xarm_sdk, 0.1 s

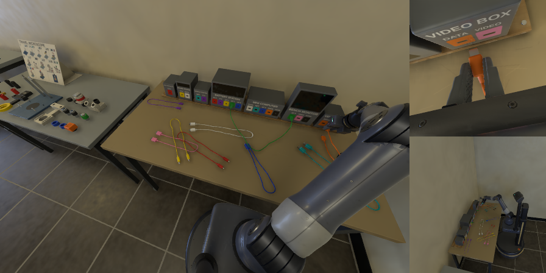R 653 -291 60, 49 1 -87, 2 -100 0, 17. Base. Camera 12 176 593, 58 19 -79, 31 -95 0
arm.set_servo_cartesian([653.2, -290.9, 60.1, 179.8, -29.1, 1.3])
arm.set_gripper_position(130)
base.move(0.0, 0.0, 0.0)

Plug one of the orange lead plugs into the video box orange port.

arm.set_servo_cartesian([657.1, -285.0, 60.3, 179.8, -29.0, 0.8])
arm.set_gripper_position(0)
base.move(0.1, 0.0, 0.0)
